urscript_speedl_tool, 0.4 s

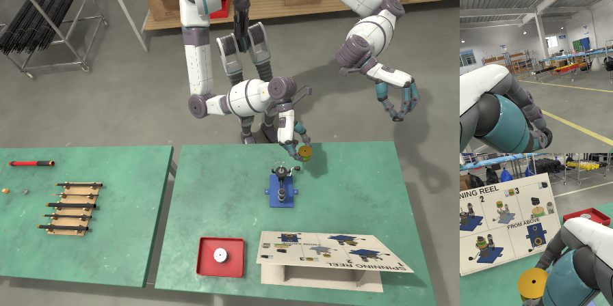R 138 898 497, 52 77 -37, -57 0 -82, 27, tips 21 25 153, 22 89 155, 9 56 78. L 440 771 549, 23 79 -56, -78 50 38, 4, tips 22 -47 153, 31 -69 155, 6 -73 154. Base. Camera 1098, -14 86 49, 99 16 0

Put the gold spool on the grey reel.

speedl(in_tool([-0.064, 0.133, -0.075, -0.01, 0.00, 0.03]), a=5) # right
rq_move(229) # right
set_thumb([0.000, 0.000, 0.000]) # right
set_index([0.000, 0.000, 0.000]) # right
set_middle([0.000, 0.000, 0.000]) # right
speedl(in_tool([0.000, 0.000, 0.000, 0.00, 0.00, 0.00]), a=5) # left
rq_move(255) # left
set_thumb([0.000, 0.000, 0.000]) # left
set_index([0.000, 0.000, 0.000]) # left
set_middle([0.000, 0.000, 0.000]) # left
set_base([0.000, 0.000, 0.000])
